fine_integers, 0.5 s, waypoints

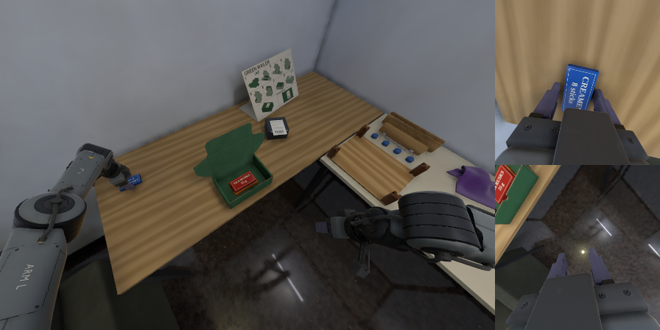R 344 -250 211, 21 12 -97, 0 -99 -12, 44. L 604 588 19, 13 8 -99, -85 -50 -15, 65. Base. Head 0 57. Camera 230 0 753, 54 0 -84, 0 -100 0
34406,-25008,21086,-30025,223,-3157,4393,60363,58803,1932,-26128,14876,-1161,6489,0,0,0,14,10004

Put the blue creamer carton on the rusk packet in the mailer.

34397,-25020,21086,-30025,226,-3155,4393,60380,58767,1973,-26079,14861,-1110,5890,4,-17,1,36,9993
